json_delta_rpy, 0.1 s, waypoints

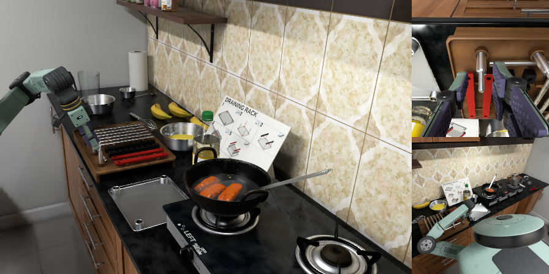R 602 -63 136, 37 1 -93, -2 100 0, 30. Base. Camera 364 -1334 699, 43 81 -39, 89 -46 4

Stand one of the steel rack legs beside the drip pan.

{"arm": {"position": {"x": 14.9, "y": 1.2, "z": -36.0}, "rotation": {"roll": 0.0, "pitch": -0.1, "yaw": 0.0}}, "base": {"forward": 0.2, "left": -0.2, "turn_left": 0.0}}
